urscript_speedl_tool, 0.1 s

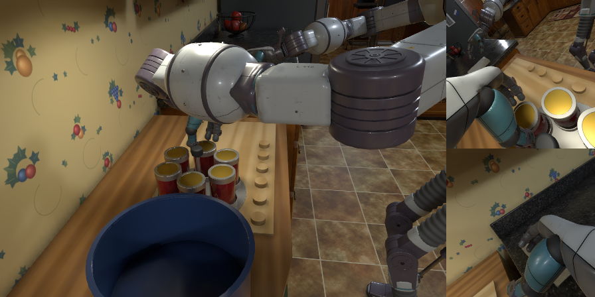R 52 389 1294, -68 54 -49, -59 -1 81, 78, tips 22 9 153, 30 107 154, 6 107 154. L -70 424 782, -1 100 2, -53 1 -85, 64, tips 23 -15 153, 35 -99 154, 8 -98 155. Base. Camera 551, -2 50 87, 100 4 0

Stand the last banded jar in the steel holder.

speedl(in_tool([0.000, 0.000, 0.000, 0.00, 0.00, 0.00]), a=5) # right
rq_move(89) # right
set_thumb([0.000, 0.000, 0.000]) # right
set_index([0.000, 0.000, 0.000]) # right
set_middle([0.000, 0.000, 0.000]) # right
speedl(in_tool([-0.001, 0.000, -0.100, 0.00, 0.00, 0.00]), a=5) # left
rq_move(95) # left
set_thumb([-0.005, 0.023, 0.000]) # left
set_index([-0.005, -0.023, 0.000]) # left
set_middle([0.005, -0.030, 0.000]) # left
set_base([0.000, 0.000, 0.00])
